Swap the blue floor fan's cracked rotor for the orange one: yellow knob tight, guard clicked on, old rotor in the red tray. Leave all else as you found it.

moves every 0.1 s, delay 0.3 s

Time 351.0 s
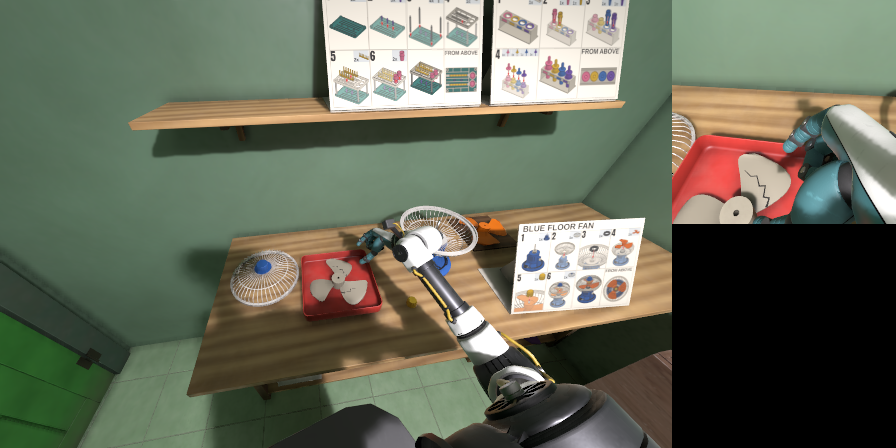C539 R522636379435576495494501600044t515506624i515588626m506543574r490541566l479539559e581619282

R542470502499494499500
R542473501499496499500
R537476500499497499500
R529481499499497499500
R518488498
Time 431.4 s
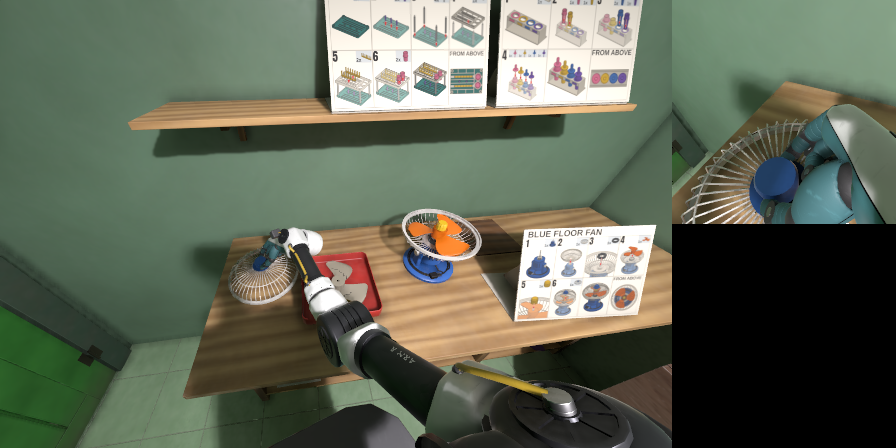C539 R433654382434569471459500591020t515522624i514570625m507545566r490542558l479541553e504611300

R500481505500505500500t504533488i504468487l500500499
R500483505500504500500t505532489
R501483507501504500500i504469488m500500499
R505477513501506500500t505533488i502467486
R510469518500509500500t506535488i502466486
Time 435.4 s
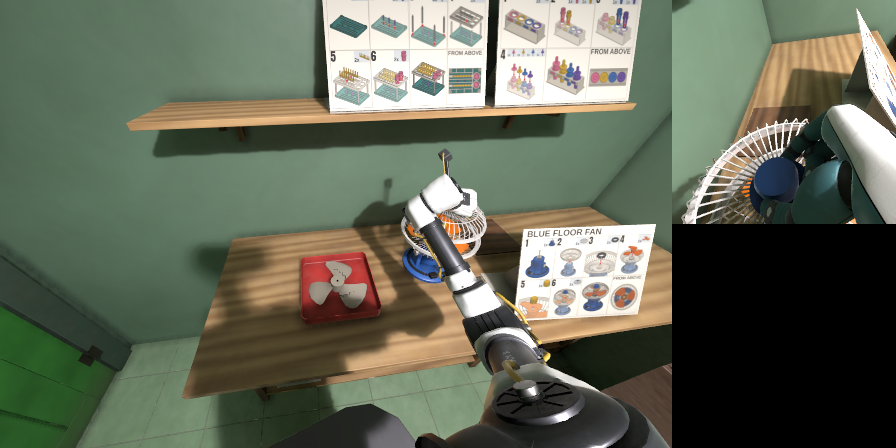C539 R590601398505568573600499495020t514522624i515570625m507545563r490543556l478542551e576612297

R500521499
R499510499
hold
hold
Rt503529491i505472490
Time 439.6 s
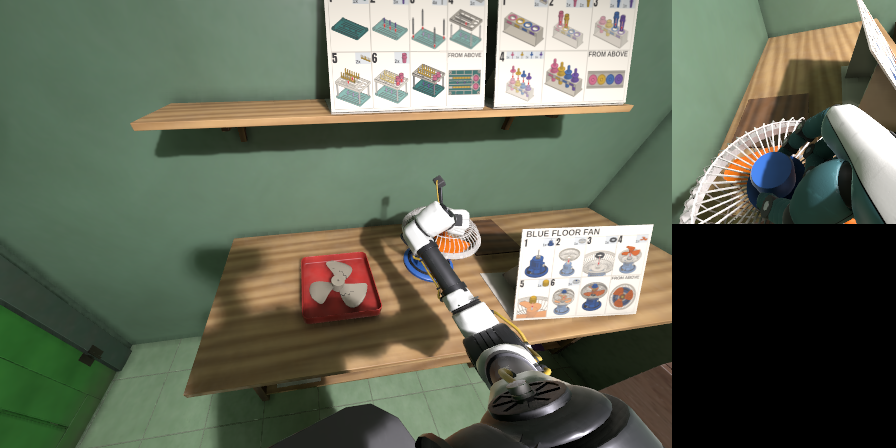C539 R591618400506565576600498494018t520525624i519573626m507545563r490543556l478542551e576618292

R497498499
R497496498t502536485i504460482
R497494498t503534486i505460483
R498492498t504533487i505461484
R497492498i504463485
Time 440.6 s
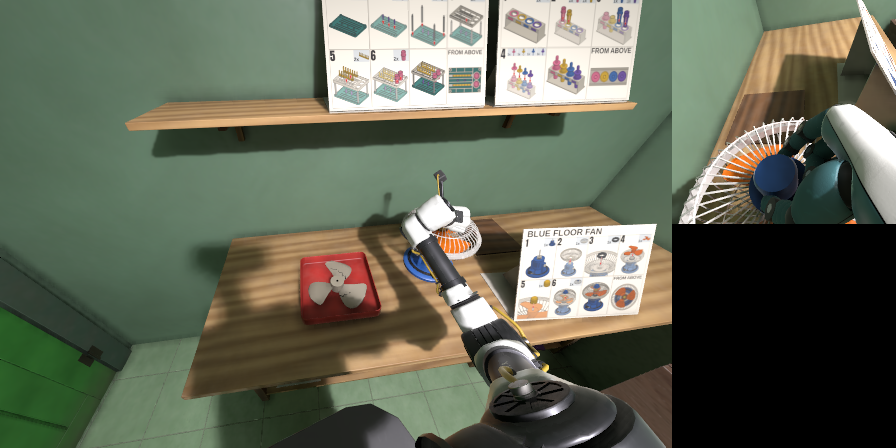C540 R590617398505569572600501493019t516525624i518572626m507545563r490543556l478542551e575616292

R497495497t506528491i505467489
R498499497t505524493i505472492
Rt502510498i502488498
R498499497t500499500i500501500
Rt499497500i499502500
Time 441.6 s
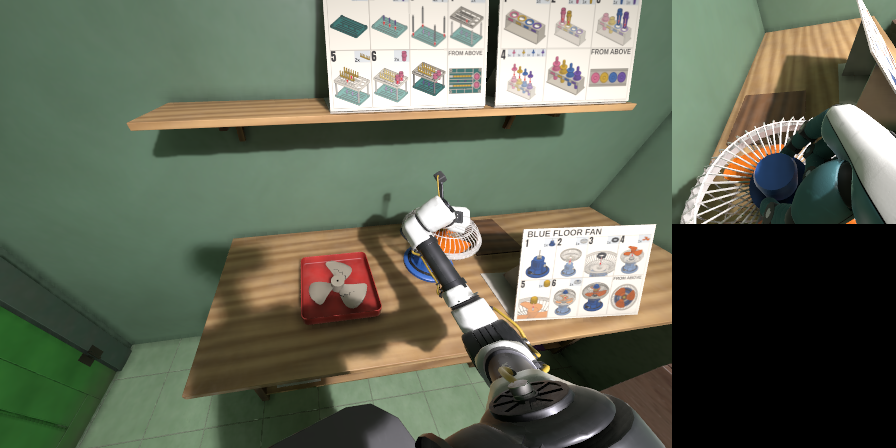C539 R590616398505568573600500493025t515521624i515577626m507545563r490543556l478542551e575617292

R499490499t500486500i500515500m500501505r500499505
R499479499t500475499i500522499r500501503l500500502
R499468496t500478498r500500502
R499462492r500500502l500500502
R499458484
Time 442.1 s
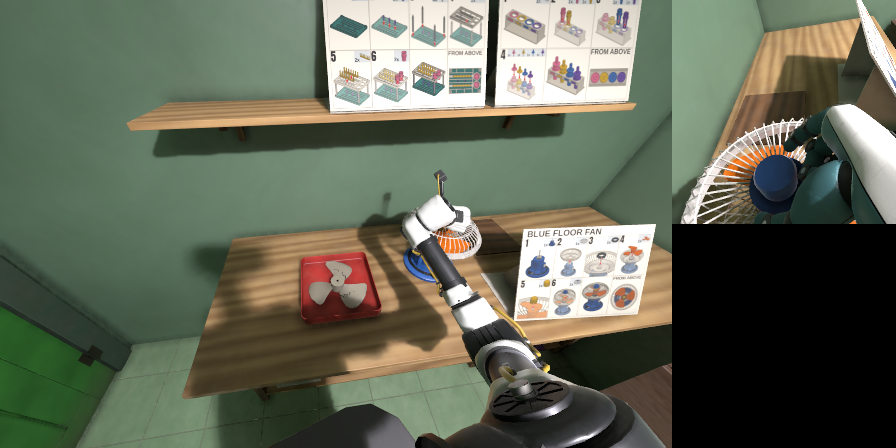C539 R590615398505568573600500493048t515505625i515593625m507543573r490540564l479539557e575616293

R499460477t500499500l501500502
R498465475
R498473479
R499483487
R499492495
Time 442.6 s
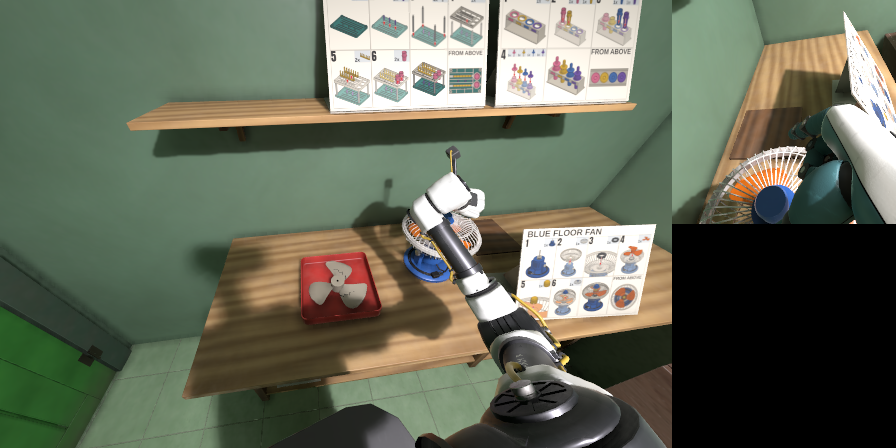C539 R590596391505568573600500493072t515487623i515605624m507544574r490540566l479539559e582610295

hold
hold
hold
hold
hold
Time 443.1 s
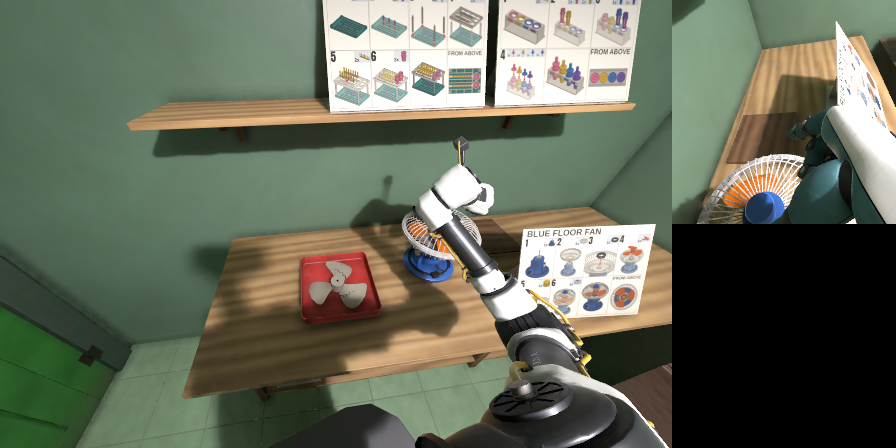C539 R590590387505568573600500493072t515488623i515605624m507544574r490540566l479539560e588605294

hold
hold
hold
hold
hold
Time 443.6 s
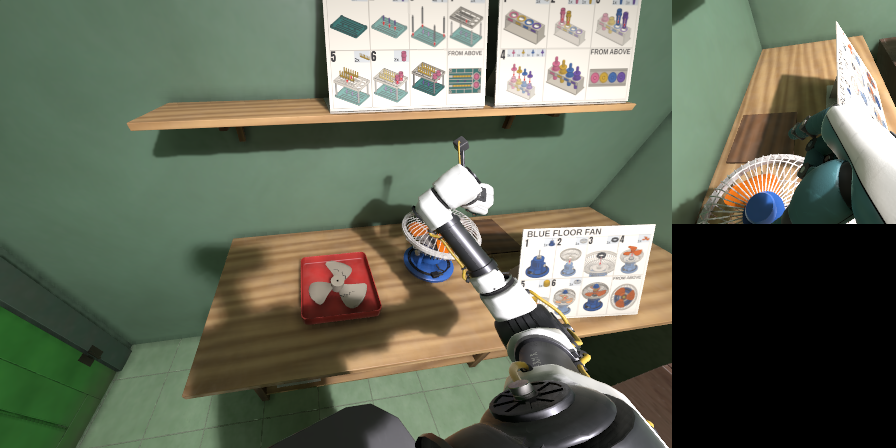C539 R590591387505568573600500493072t515488623i515605624m507544574r490540566l479539560e588605294

hold
hold
hold
hold
hold
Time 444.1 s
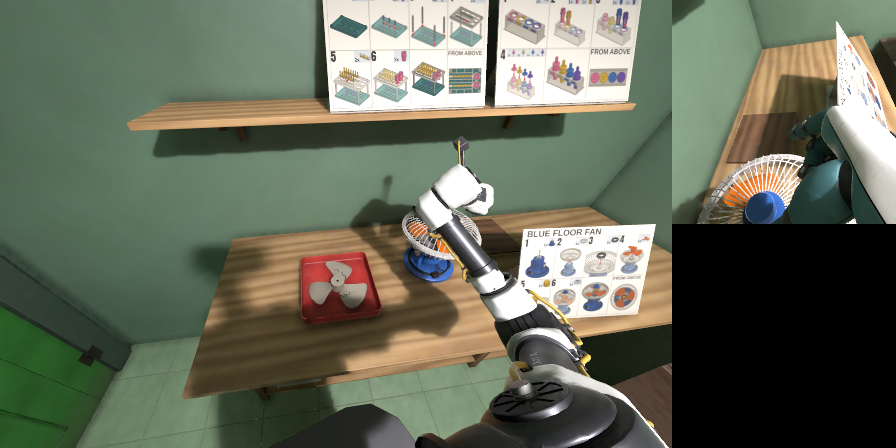C539 R590591387505568573600500493072t515488623i515605624m507544574r490540566l479539560e588605294

done
